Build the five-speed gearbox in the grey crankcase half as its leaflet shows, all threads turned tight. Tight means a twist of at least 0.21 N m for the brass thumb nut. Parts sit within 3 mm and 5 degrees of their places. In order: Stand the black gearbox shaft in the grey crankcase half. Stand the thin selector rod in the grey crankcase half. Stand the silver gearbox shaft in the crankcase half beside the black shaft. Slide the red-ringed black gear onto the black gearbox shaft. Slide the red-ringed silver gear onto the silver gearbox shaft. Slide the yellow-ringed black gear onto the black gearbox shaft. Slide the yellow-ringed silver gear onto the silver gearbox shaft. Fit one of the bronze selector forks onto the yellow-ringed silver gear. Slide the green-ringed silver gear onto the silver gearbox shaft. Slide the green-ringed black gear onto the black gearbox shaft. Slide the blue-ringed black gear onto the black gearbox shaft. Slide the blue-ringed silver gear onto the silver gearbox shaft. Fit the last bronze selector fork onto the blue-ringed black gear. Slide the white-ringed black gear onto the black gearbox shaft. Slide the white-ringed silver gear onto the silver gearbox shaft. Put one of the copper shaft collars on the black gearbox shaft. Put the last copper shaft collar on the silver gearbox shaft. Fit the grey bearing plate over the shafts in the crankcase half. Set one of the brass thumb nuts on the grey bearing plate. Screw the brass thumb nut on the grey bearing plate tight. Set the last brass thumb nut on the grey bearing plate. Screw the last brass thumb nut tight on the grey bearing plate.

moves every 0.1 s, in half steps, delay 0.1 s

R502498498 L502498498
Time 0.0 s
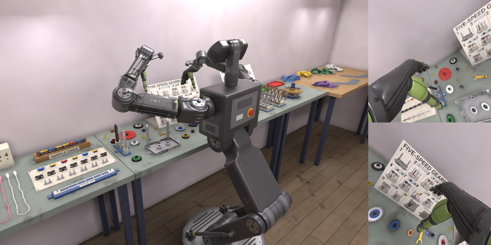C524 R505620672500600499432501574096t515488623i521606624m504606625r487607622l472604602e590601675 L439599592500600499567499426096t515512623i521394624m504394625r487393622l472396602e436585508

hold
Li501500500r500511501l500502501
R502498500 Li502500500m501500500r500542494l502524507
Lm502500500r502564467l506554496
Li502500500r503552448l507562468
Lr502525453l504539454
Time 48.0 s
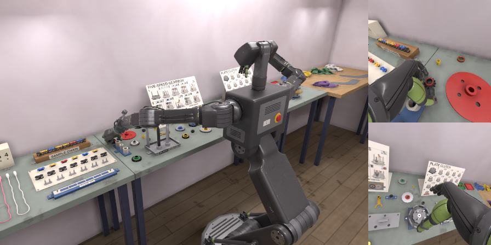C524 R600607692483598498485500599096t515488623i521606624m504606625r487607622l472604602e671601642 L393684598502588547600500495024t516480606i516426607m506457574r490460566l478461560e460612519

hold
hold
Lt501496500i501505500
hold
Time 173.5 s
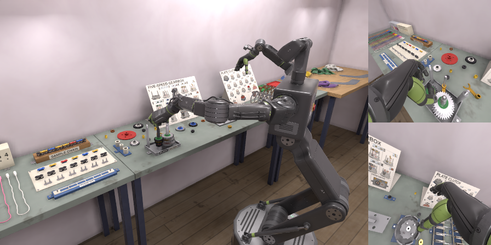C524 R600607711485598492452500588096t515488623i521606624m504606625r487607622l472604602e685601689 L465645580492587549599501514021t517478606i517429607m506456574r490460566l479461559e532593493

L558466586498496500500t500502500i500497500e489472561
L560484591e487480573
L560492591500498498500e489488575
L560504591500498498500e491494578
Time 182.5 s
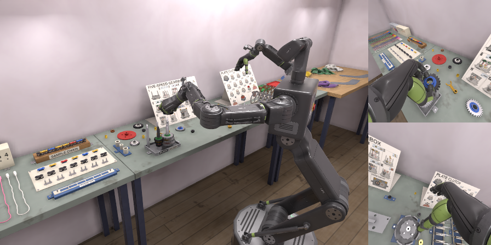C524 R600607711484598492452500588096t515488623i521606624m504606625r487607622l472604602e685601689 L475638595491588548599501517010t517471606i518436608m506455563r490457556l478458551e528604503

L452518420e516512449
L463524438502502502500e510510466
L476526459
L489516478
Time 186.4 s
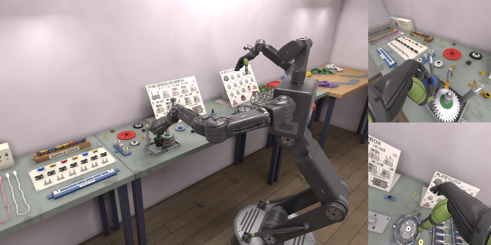C524 R600607711484598492452500588096t515488623i521606624m504606625r487607622l472604602e685601689 L463660577492587549599500515010t518471607i518436608m506455563r490457556l478458551e532614491

L502520498
L502516498e498502504
L502510498
hold
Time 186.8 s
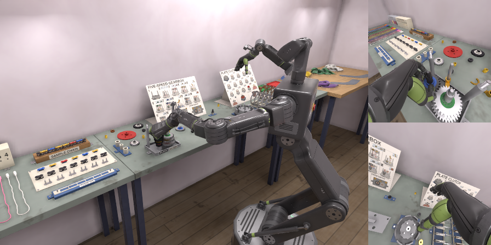C524 R600607711485598492452500588096t515488623i521606624m504606625r487607622l472604602e685601689 L463665577492587550599501515010t518471607i518436608m506455563r490457556l478458551e532616491

hold
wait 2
Lt500494498i501506498
Lt499500500i500501500
Lt500502500i500498500
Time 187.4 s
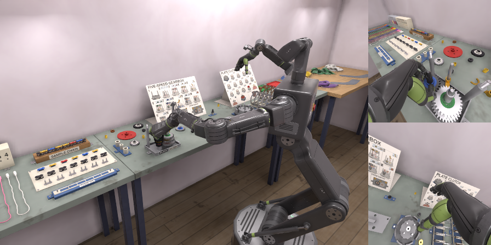C524 R600607711484598492452500588096t515488623i521606624m504606625r487607622l472604602e684601689 L463665577492587549599500515010t518471607i518436608m506455563r490457556l478458551e532616491

Lt500505502i500496500
Lt499508501i499493499m500501503r500501502l500501501
Lt499508501i499494500m500501506r500504504l501503503
Lt498506500r500501505l500501504
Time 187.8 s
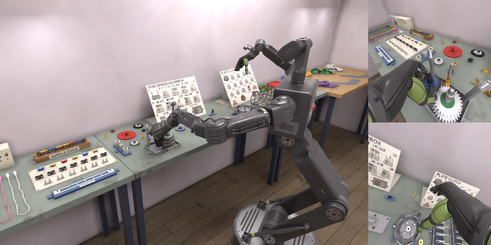C524 R600607711484598492452500588096t515488623i521606624m504606625r487607622l472604602e684601689 L463665577492587549599500515018t518476607i517430607m506456564r490457557l478459551e532616491

Lt498504499i500499500m500500506r500501503l500501503
Lt498502499m500500506r500499505l500499504
Lt498501499l501501504
Lt499498500i500502500r500501505l501501504
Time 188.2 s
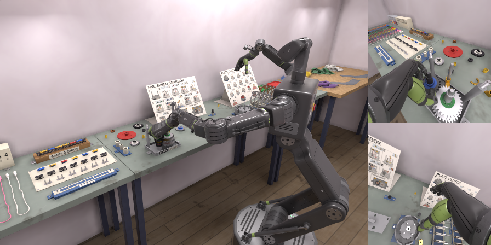C524 R600607711484598492452500588096t515488623i521606624m504606625r487607622l472604602e684601689 L463665577492587549599500515023t517480606i517428607m506457572r490459562l478460556e532616491

Lt500495499i501504499m500500499r500501501l501501501
Lt500494499i500505498m500500497r500500497l501500497
L500490498t500499500i500499500m500500501r500500501l500500501
L500470498t500501501
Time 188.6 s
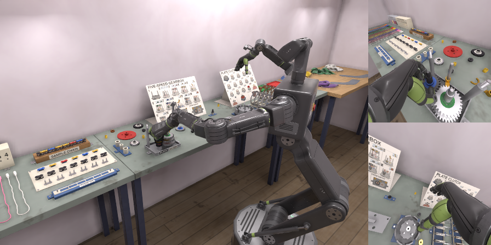C524 R600607711484598492452500588096t515488623i521606624m504606625r487607622l472604602e684601689 L463665577492587549599500515017t517476605i517432606m506456572r490459563l479461557e532616491

L500452500r500500502l500500502
L502464500r500500501l500500501
L502486498
hold
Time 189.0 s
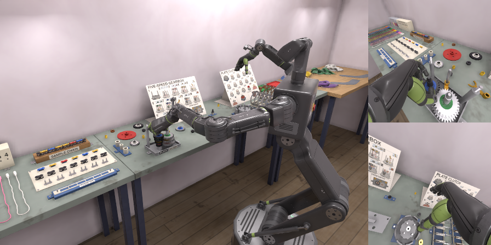C524 R600607711484598492452500588096t515488623i521606624m504606625r487607622l472604602e685601689 L463659577492587549599500515020t517477606i517429607m506456574r490460566l479461559e532613491

L500496498
L502480498
L502458498
L512434501500498500500
L528420509500496498500
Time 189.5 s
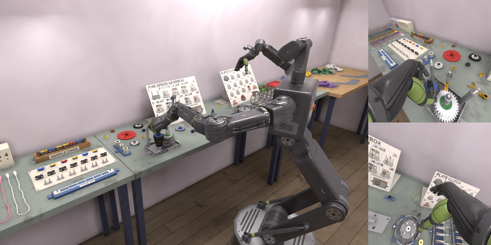C524 R600607711485598492452500588096t515488623i521606624m504606625r487607622l472604602e685601689 L463655577492587549599501515020t517478606i517429607m506456574r490460566l478461560e532612491

L555426524500494498500
L578446541498492500500t500503500i500497500e493476516
L587470560498492500500e487480533
L583488570498494500500
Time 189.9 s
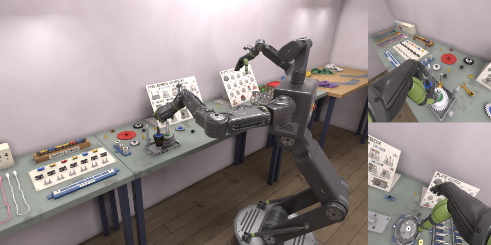C524 R600607711484598492452500588096t515488623i521606624m504606625r487607622l472604602e685601689 L473640582490587549598500520021t517478606i517429607m506456574r490460566l478461560e531607492

L574506581498494498500
L562518587500494498500
L548534590500494500500
L538544590500494500500e492520594
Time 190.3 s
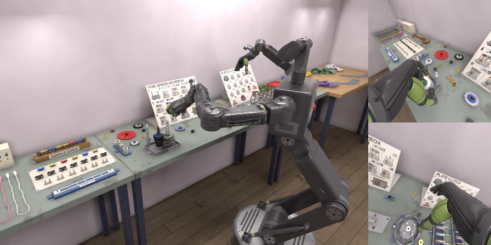C524 R600607712484598492452500588096t515488623i521606624m504606625r487607622l472604602e684601689 L489641599488587547597500525024t517480606i517426607m506456574r490460566l478461560e527607506

L528554589498494500500e498518600
L516558587
L508566584500496500500
L502568580500494500500
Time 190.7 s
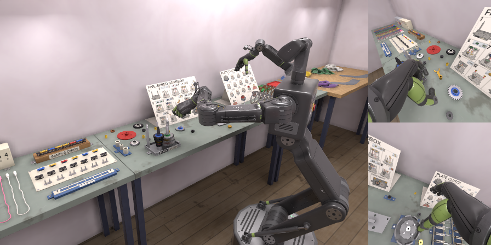C524 R600607712485598492452500588096t515488623i521606624m504606625r487607622l472604602e684601689 L495652619486588545596500528024t517480606i517426607m506456574r490460566l478461560e527612527

L495572576500494500500
L489572571500494500500e532530589
L488564555500494500500
L490550536500494500500
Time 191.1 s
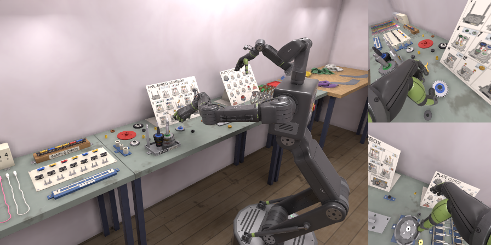C524 R600607712484598492452500588096t515488623i521606624m504606625r487607622l472604602e684601689 L494668636485588544595500533024t517480606i517426607m506456574r490460566l478461560e532619546

L493528516
L498508502
hold
hold
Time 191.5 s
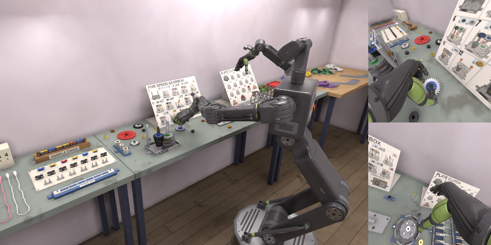C524 R600607712484598492452500588096t515488623i521606624m504606625r487607622l472604602e684601689 L493675642484588544594500535024t517480606i517426607m506456574r490460566l478461560e536623553

L500498496
hold
hold
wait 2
L500516498
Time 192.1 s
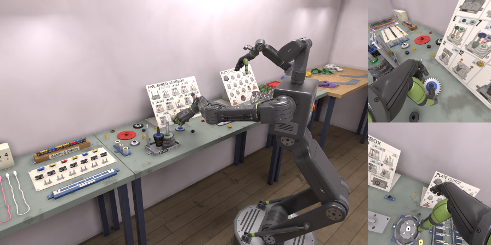C524 R600607712484598492452500588096t515488623i521606624m504606625r487607622l472604602e684601689 L493675641484588544594500535024t517480606i517426607m506456574r490460566l478461560e536623553

L498536500
L500542500
L502536498
L502520498
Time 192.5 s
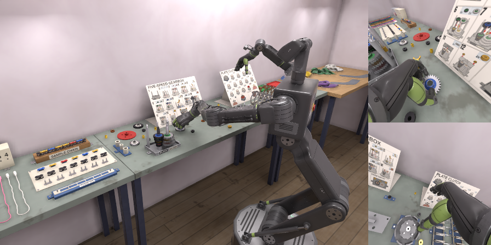C524 R600607712484598492452500588096t515488623i521606624m504606625r487607622l472604602e684601689 L493683642484588544594500535024t517480606i517426607m506456574r490460566l478461560e538626554

hold
L500498498
hold
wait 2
L502484496500498500500
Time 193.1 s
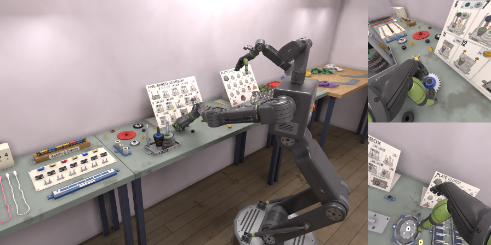C524 R600607711484598492452500588096t515488623i521606624m504606625r487607622l472604602e684601689 L493685642484588544594500535024t517480606i517426607m506456574r490460566l478461560e539628555

L502474496500492500500
L502474498500482500500
L504486498500476500500
L504498498500474500500e522494537
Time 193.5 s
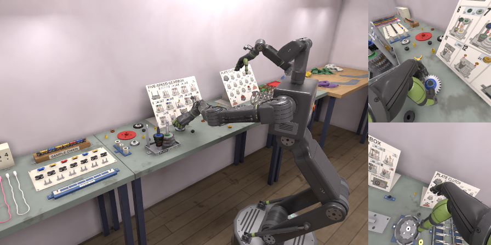C524 R600607711484598492452500588096t515488623i521606624m504606625r487607622l472604602e684601689 L493681641481588542591500541024t517480606i517426607m506456574r490460566l478461560e539626556

L502508498500476500500
L500514498500484502500
L502520496500492500500
L502512496500496500500
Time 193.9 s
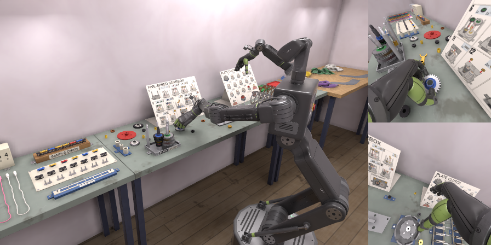C524 R600607712484598492452500588096t515488623i521606624m504606625r487607622l472604602e684601689 L493683642474588539583500555024t517480606i517426607m506456574r490460566l478461560e543626563

hold
L500498498
hold
hold
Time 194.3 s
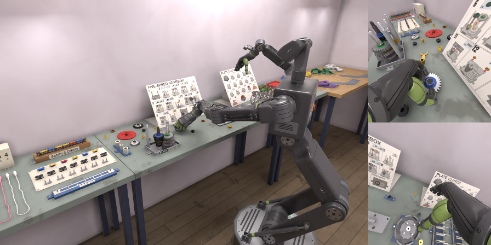C524 R600607711484598492452500588096t515488623i521606624m504606625r487607622l472604602e684601689 L493685641473588538582500557024t517480606i517426607m506456574r490460566l478461560e544627564

hold
Lt500496500i500505500
L500498498
L500500498
L502502498t500501500i500501500
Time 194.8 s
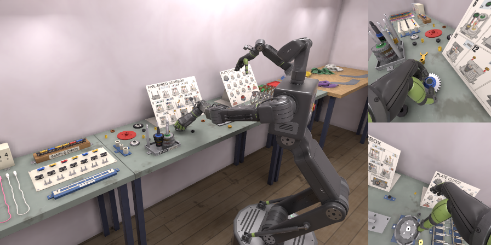C524 R600607711484598492452500588096t515488623i521606624m504606625r487607622l472604602e684601689 L493685642473588538582500557019t517477606i517430607m506456574r490460566l478461560e544627564

L502508498t500497499i500503499m500500498r500500499l501500499
L502510498t500501500i500501500m499500500r499500500l501500500
L502506498t500495499i501506499m500500498r500500498l500500498
Lt500493499i501508498m500500497r500500497l500500497
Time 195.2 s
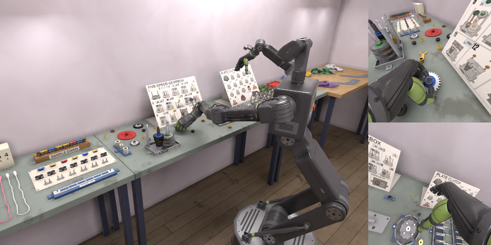C524 R600607711484598492452500588096t515488623i521606624m504606625r487607622l472604602e684601689 L493686642473588538582500557017t517476605i517432607m506456573r490460566l479461559e545628565

L500504496l501500497
Lt500493498i501508497m500500497r500500497l501499497
Lt500493498i501508497m500500497r500500497
Lm500500497l500500498
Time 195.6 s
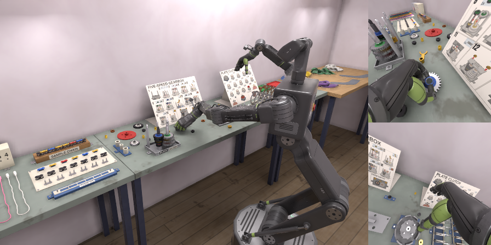C524 R600607711484598492452500588096t515488623i521606624m504606625r487607622l472604602e684601689 L493686642473588538582500557011t518472605i518436606m506456570r490460562l479461556e545628565

Lt500490497i502511496m500500497r500500497l500500498
Li502512496m500500497l500500498
Lm500500497r500499497l500499498
hold
